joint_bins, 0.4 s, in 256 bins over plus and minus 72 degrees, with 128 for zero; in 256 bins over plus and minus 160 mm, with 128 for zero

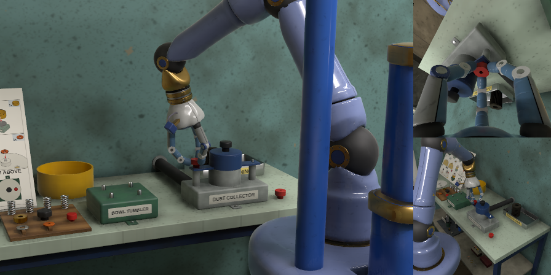R joints -32 21 2 102 -15 66 23, 433 187 112, 1 -26 -97, 94 32 -7, 22, tips 0 -19 145, 15 10 144, -17 10 146. Torso joints 441. Base. Camera -1069 747 521, 91 -36 -22, -36 -93 1

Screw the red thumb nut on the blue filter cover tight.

116 128 113 128 134 127 213 13 128 128 128 128 128 128 129 128 127 128 128 128 128
